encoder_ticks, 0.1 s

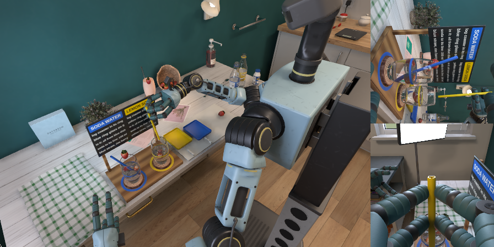R joints 42 -8 -46 85 -112 47 -125, 456 264 316, 10 98 -17, 100 -10 0, 3, tips 18 -10 131, 19 9 131, -19 9 131, -19 -10 131. L joints -21 34 58 69 122 -90 85, 339 569 165, 86 -51 -7, 3 -8 100, 112, tips 19 66 131, 19 -66 131, -19 -66 131, -19 66 131. Torso joints 710. Base. Camera -102 639 823, 54 -54 -65, -73 -68 -4
2524,1956,1522,3020,774,2587,622,3,18,-10,131,19,9,131,-19,9,131,-19,-10,131,1807,2437,2713,2838,3433,1029,3018,112,19,66,131,19,-66,131,-19,-66,131,-19,66,131,710,0,0,2048

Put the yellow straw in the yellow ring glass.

2524,1956,1522,3020,773,2586,623,0,18,-3,129,19,-2,126,-19,0,127,-19,0,127,1807,2437,2713,2838,3433,1029,3018,112,19,66,131,19,-66,131,-19,-66,131,-19,66,131,710,0,0,2048
